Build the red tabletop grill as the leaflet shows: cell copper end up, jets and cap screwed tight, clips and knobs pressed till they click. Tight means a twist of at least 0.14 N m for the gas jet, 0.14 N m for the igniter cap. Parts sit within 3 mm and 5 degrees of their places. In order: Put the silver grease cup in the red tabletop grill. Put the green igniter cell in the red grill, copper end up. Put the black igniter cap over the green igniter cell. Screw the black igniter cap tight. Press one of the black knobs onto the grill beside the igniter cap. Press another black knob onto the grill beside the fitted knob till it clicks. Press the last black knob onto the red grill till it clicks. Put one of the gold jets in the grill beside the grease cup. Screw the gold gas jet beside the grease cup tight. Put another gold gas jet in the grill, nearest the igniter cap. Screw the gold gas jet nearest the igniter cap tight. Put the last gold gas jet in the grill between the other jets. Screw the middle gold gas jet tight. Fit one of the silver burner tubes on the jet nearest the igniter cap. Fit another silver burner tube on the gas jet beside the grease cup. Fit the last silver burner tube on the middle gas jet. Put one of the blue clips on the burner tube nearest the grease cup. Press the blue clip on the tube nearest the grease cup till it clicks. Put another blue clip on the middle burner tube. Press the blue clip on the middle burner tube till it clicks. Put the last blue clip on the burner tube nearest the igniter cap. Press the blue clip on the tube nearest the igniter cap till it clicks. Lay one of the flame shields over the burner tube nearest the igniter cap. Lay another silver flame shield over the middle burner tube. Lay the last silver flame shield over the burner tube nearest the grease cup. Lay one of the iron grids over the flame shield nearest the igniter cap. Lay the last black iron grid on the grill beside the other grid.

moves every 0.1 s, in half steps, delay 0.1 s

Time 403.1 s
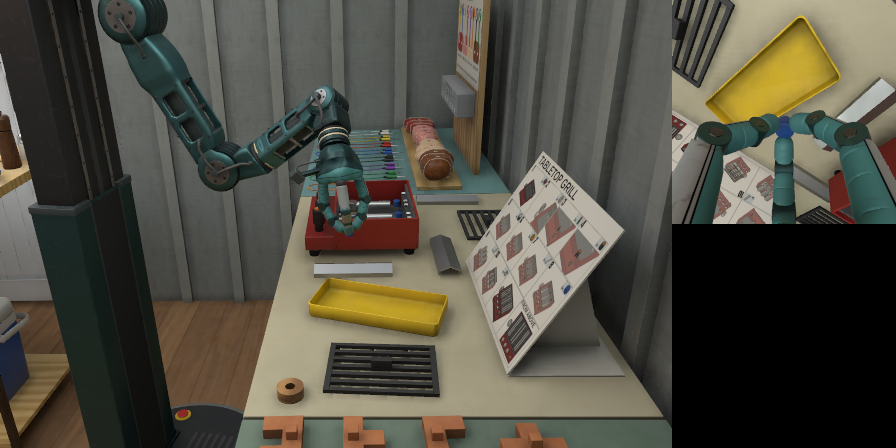C523 R504611516513598485498515599013t500486652i513507652m487508652e440590550

hold
hold
hold
hold
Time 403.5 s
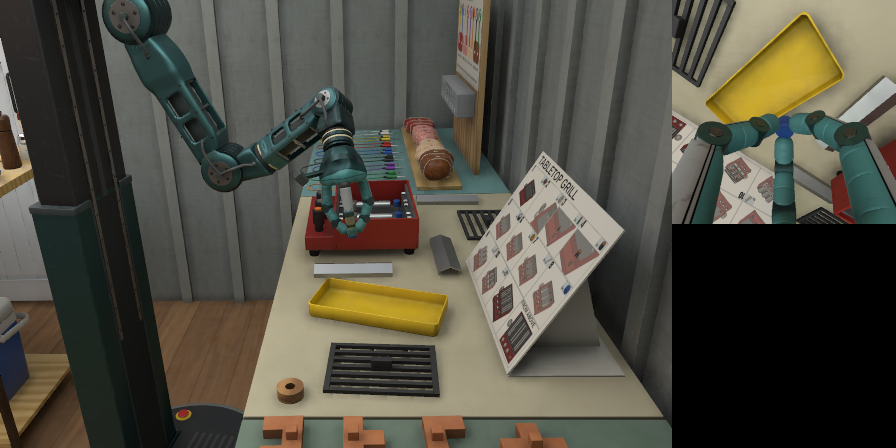C523 R505612515513598485498515599013t500486652i513507652m486508652e440590550

hold
hold
R518502529501494502500
R534504559502488503500
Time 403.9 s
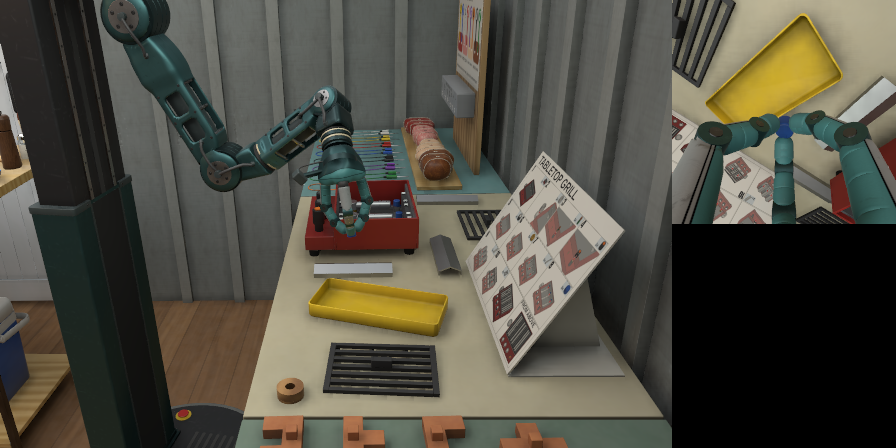C523 R505612516513598485498515599013t500486652i513507652m486508652e441589551

R549504588503484505500i489495494m510494494
R557504601506482506500
R561506608506478506500
R560506611506478506500
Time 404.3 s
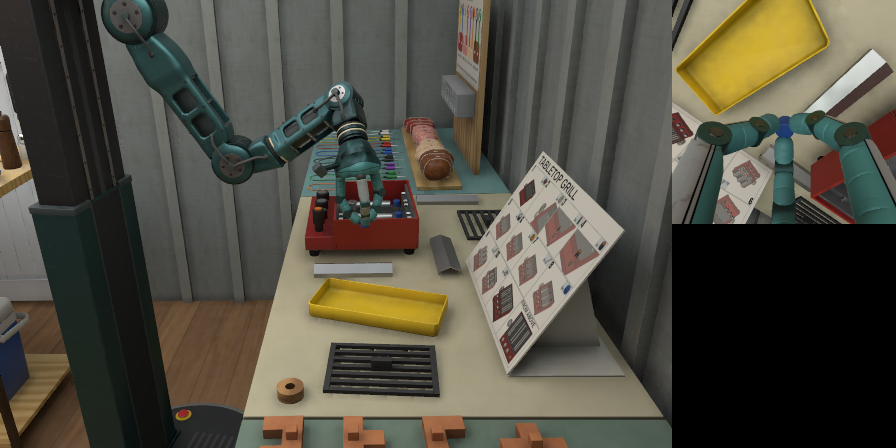C523 R514612532511599489487513598013t500486652i513507652m487508652e446587556

R559506612506478506500
R557504613508478505500
R555506614508478505500
R554512612507476503500
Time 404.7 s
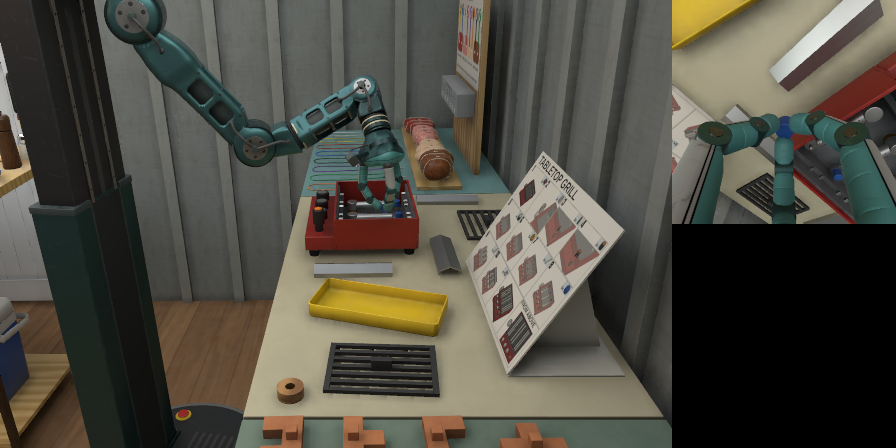C523 R526614555507600494471508595013t500486652i512507652m487508652e455580565

R548528602505476504500
R538544585506478506500
R522560552505484504500
R510568520
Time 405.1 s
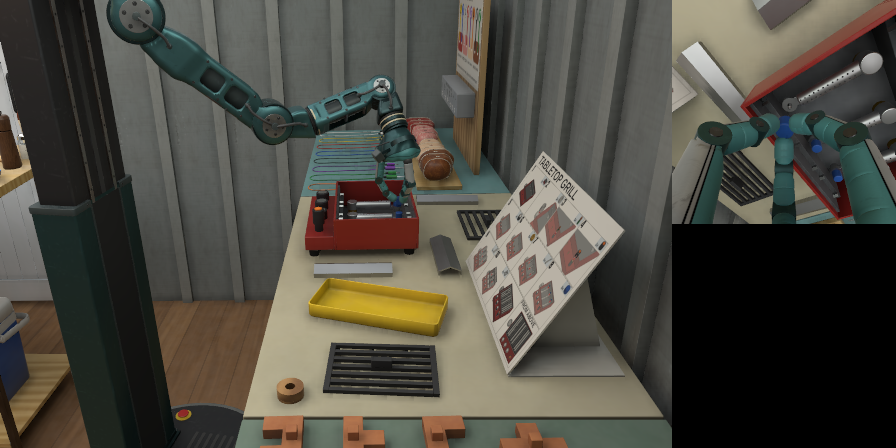C523 R537621578503600499454502589013t500486652i512507652m486508652e464569575

R500562500
R500546496
R499526498
hold
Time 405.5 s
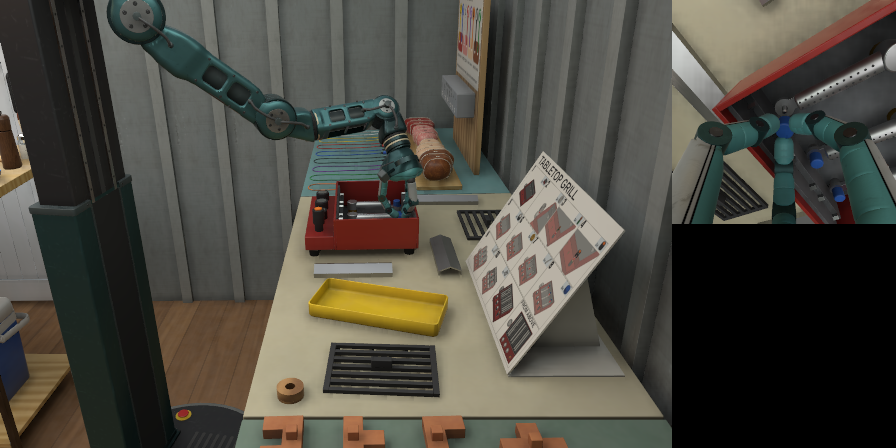C523 R537632579503600499452502588013t500486652i512507652m486508652e464569575

R500500500
hold
hold
hold
R498504497502498499500
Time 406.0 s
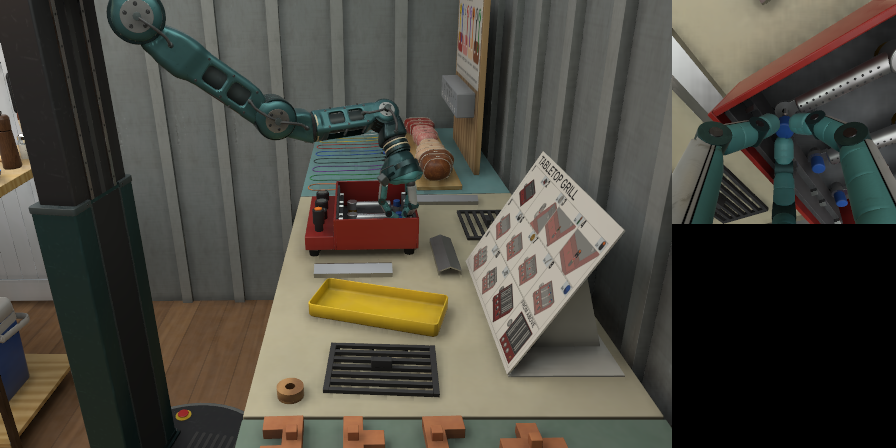C523 R537633579503600500452502588013t500486652i512507652m486508652e464569575

R498508497
R498512497500498500500
R499512498i490495495m509493495
R500514500
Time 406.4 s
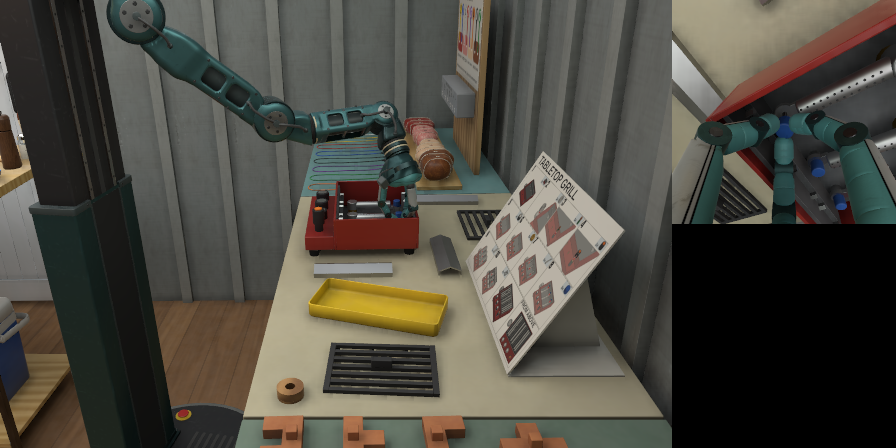C523 R537635579504600500451502587013t500486652i512507652m486508652e463570574

R500512500
hold
R500504500
hold
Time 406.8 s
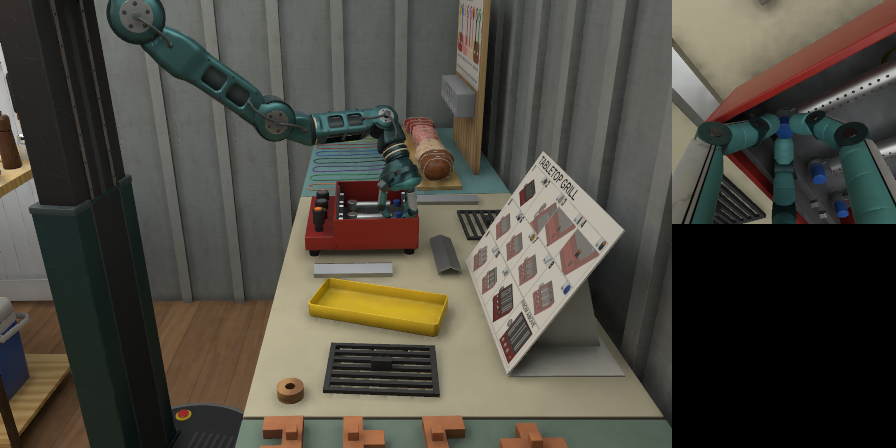C523 R537636579504600500451502587013t500486652i513507652m487508652e464570575

hold
Rt500506497i492496496m507495497
Rt500502499i497499499m502498499
Rt500499500i501500500m499500500
Rt500499500i501501500m499501500
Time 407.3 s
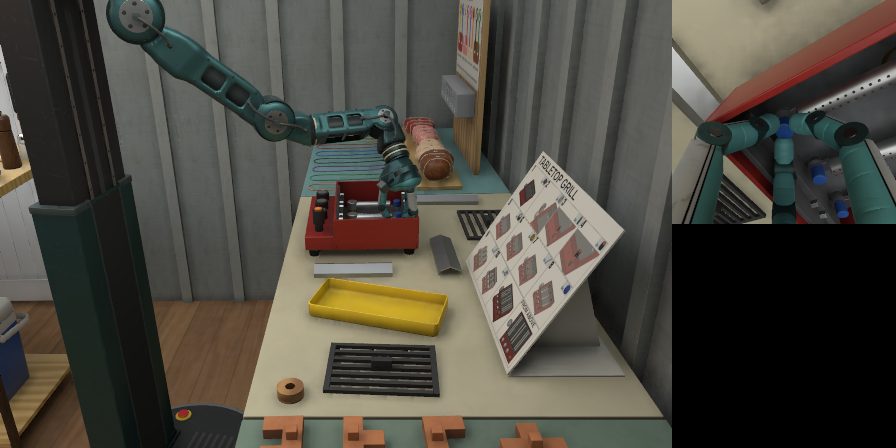C523 R537637579504600500451502587013t500486652i513507652m486508652e464570575

Rt500498500i502501500m498501500
Rt500498500i502501500m498501500
Ri502501500m498501500
R502500499t500498500i502501500m497501500
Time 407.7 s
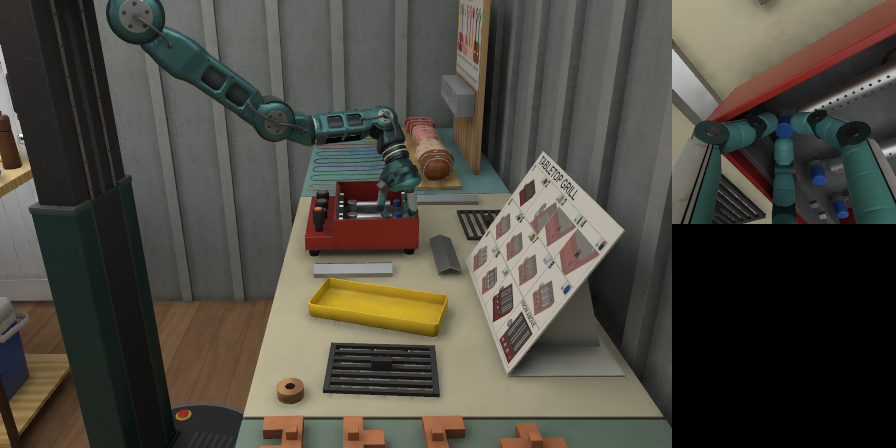C523 R537637579504600500451502587017t500484652i514508652m485508652e464570575

Ri502501500
R502494499i503501501
R502488499m497502501
R503484501i501500501m497502501
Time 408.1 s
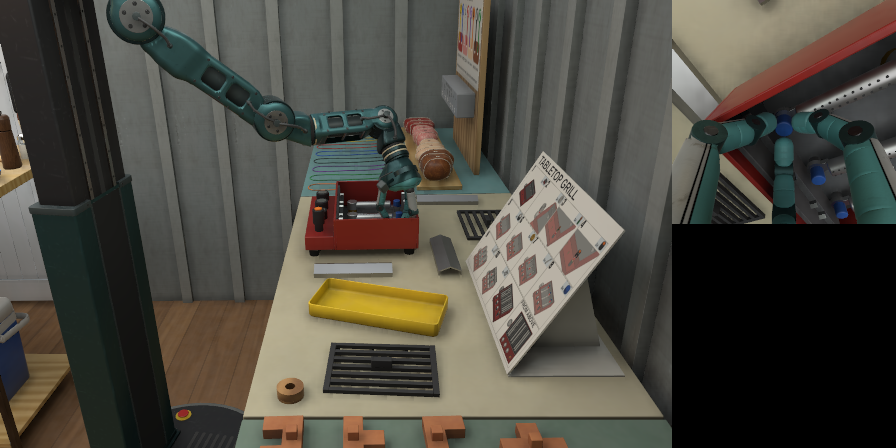C523 R536636579504600500451502587020t500482652i516509652m484509652e463570575

R504486502
R502492503i499499500
Rt500501500
hold
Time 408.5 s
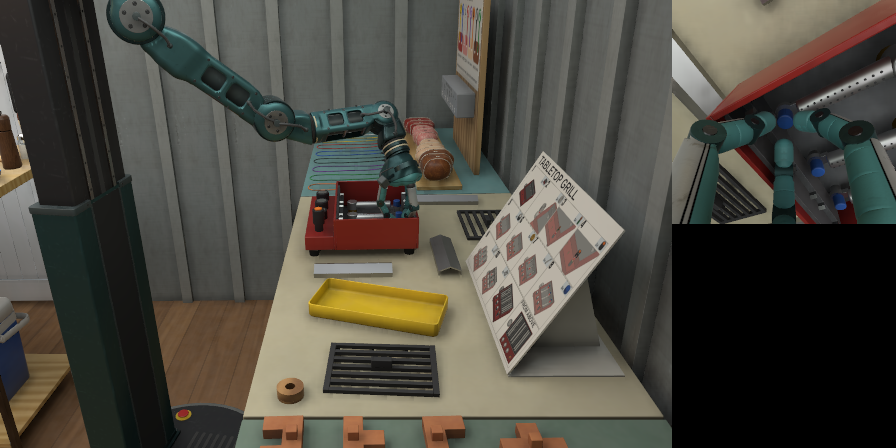C523 R537634579504600500451502587021t500482652i516509653m483510652e464570575

hold
Rt500504500i496497500m503498501
Rt500504500
Rt500504500i495497500m504498500
Rt500504501i495497500m505497500
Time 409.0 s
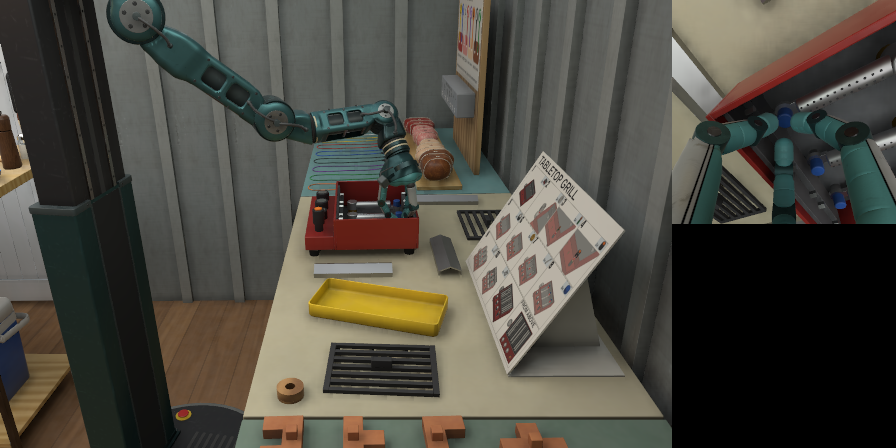C523 R537634579504600500451502587015t500486652i513508653m484509653e464570575

Rt500504501i495497500m505497500
Rt500505500i495497500m505497500
Rt500506499i495497499m505497499
Rm505497499
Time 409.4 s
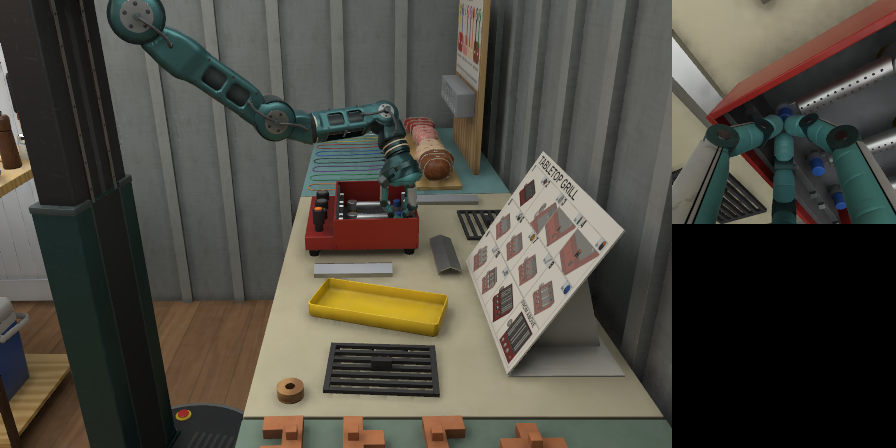C523 R537634579504600500451502587004t500491653i508504653m490506653e464570575

R500504500i497498499m505497499
R500512500t500503498i496498498m503498498
R500518500t500505498i493496497m505497497
R500520500
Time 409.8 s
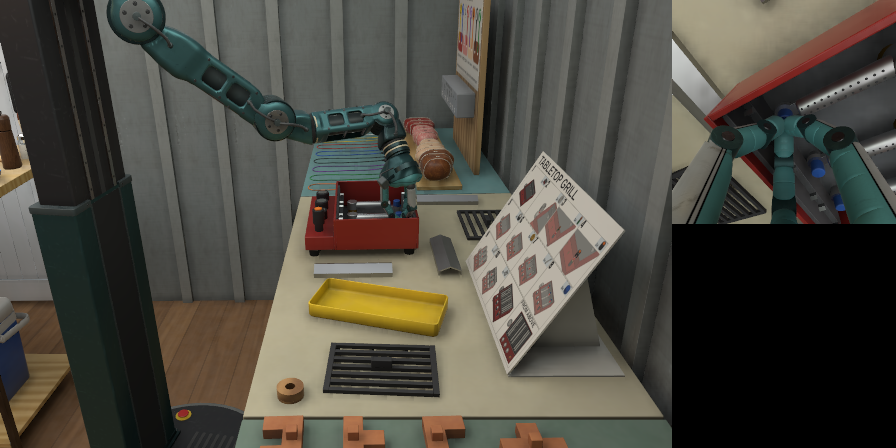C523 R537635579503600500451502587000t500492653i507504653m492504653e464570575

R500524500t500505498
R502530499
R503532501
hold
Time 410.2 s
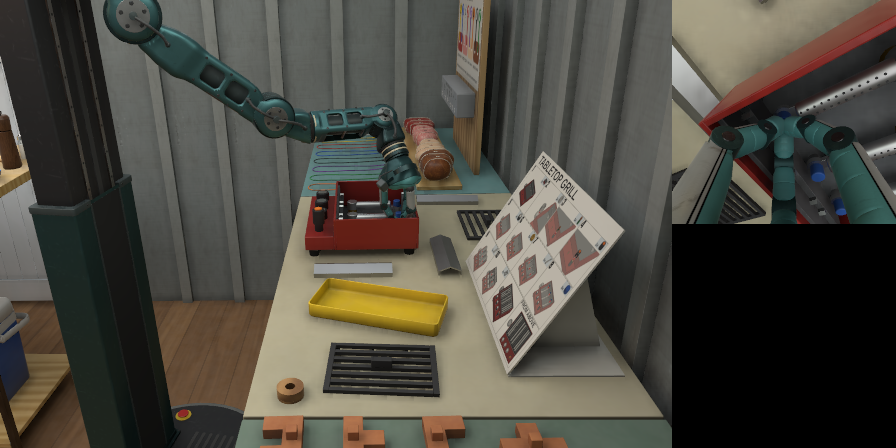C523 R537636579504600500451502587000t500493653i506504653m493504652e465568575

Ri495497497
hold
Ri495497498
hold
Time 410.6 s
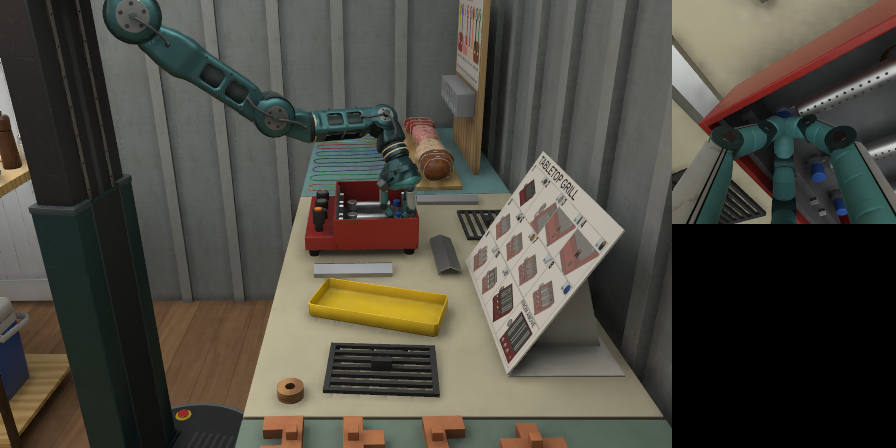C523 R537636579504600500451502587000t500493653i507504652m493504652e465568575

Rt500514491i482490489m517490489
R502522499t500512493i485491491m514492491
R502508499t500501497i495497496m505497496
R503490501t500490500i507504500m493504500
R503474501t500487500i511507501m489506501
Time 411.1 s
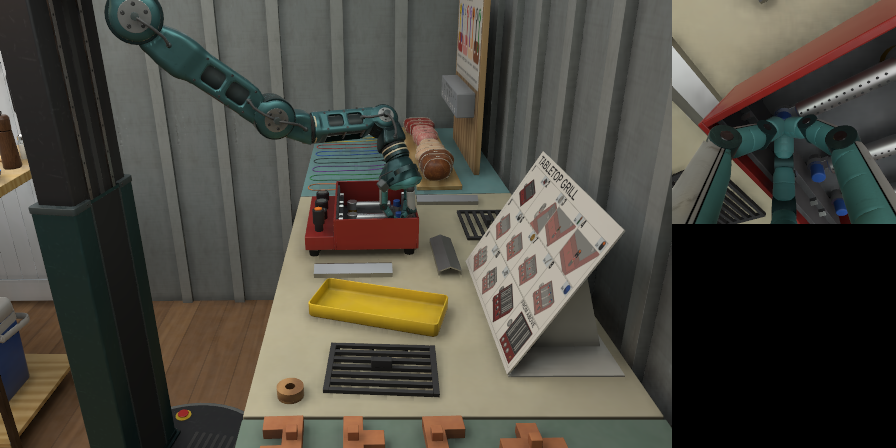C523 R537636579503600500451502587001t500491652i507504651m493504651e464570575

R500460500
R495454499m493504501
R495464499
R500484500
